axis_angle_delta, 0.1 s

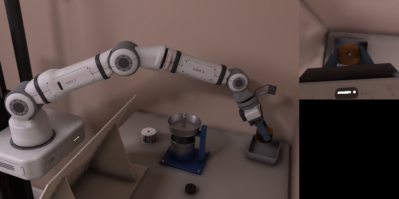R 874 261 928, 55 10 -83, 16 -99 -1, 55. Base. Camera 846 -726 1499, -35 83 -44, 92 39 1

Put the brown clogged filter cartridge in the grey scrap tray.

position: 0.1 0.0 -1.1; rotation: 0.34 -0.92 0.17 0.3; gripper: 5.1
base: 0.0 0.0 0.0
